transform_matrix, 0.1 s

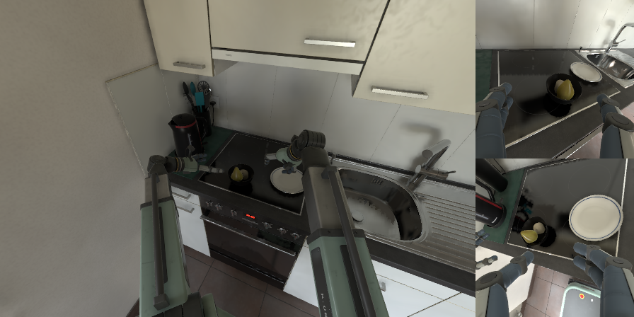R 633 125 227, 39 40 -83, 25 -91 -32, 61, tips 0 -41 146, 12 37 147, -12 37 147. L 607 412 156, 77 -48 -42, -47 -87 14, 126, tips 0 75 145, 12 -74 147, -12 -74 147. Camera 38 35 748, 70 31 -64, 40 -92 0
right matrix: 0.887 0.248 0.390 0.633 0.079 -0.913 0.401 0.125 0.455 -0.324 -0.829 0.227; gripper: 0.061; thumb: 0.000 -0.041 0.146; index: 0.012 0.037 0.147; middle: -0.012 0.037 0.147
left matrix: 0.437 -0.466 0.769 0.607 -0.087 -0.873 -0.479 0.412 0.895 0.143 -0.423 0.156; gripper: 0.126; thumb: 0.000 0.075 0.145; index: 0.012 -0.074 0.147; middle: -0.012 -0.074 0.147

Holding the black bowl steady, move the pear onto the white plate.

right matrix: 0.901 0.289 0.324 0.634 0.152 -0.909 0.388 0.195 0.407 -0.300 -0.863 0.214; gripper: 0.050; thumb: 0.000 -0.036 0.146; index: 0.012 0.034 0.147; middle: -0.012 0.034 0.147
left matrix: 0.312 -0.650 0.693 0.623 -0.156 -0.755 -0.637 0.403 0.937 0.090 -0.337 0.116
